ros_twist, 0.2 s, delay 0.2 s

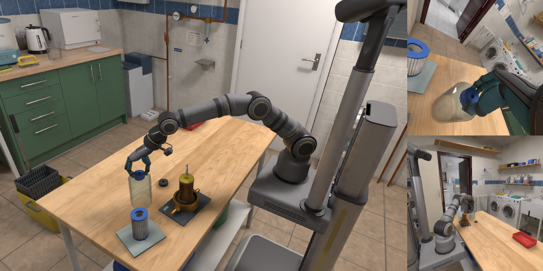R 507 435 956, 0 0 -100, 70 71 0, 30, tips 13 16 104, 18 59 105, 3 58 105. Base. Camera -34 975 1558, 41 -76 -50, -86 -50 6

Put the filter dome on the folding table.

twist: {linear: {x: 0.002, y: 0.001, z: 0.022}, angular: {x: 0.00, y: 0.00, z: 0.03}}
gripper: {position: 0.036}
thumb: {thumb_x: -0.001, thumb_y: -0.011, thumb_z: 0.001}
index: {index_x: 0.000, index_y: 0.010, index_z: 0.001}
middle: {middle_x: 0.000, middle_y: 0.011, middle_z: 0.000}
cmd_vel: {linear: {x: 0.000, y: 0.000}, angular: {z: 0.00}}
